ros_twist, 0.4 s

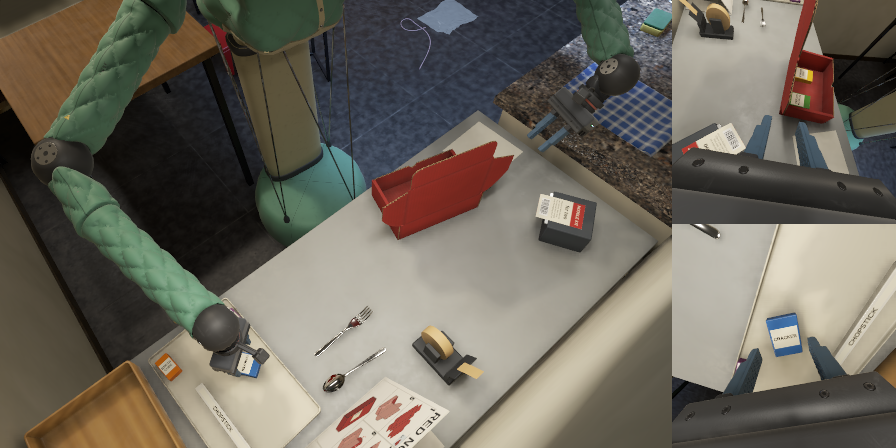R 813 -583 72, 0 0 -100, 71 -70 0, 65. L 805 278 237, -13 -69 -71, -99 16 2, 35. Base. Camera 1206 -504 1151, -45 23 -86, 54 84 -5

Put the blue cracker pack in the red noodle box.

right_twist: {linear: {x: 0.006, y: -0.001, z: -0.082}, angular: {x: 0.00, y: 0.00, z: -0.04}}
right_gripper: {position: 0.065}
left_twist: {linear: {x: 0.001, y: 0.000, z: -0.001}, angular: {x: 0.00, y: 0.00, z: 0.00}}
left_gripper: {position: 0.035}
cmd_vel: {linear: {x: 0.000, y: 0.000}, angular: {z: 0.000}}
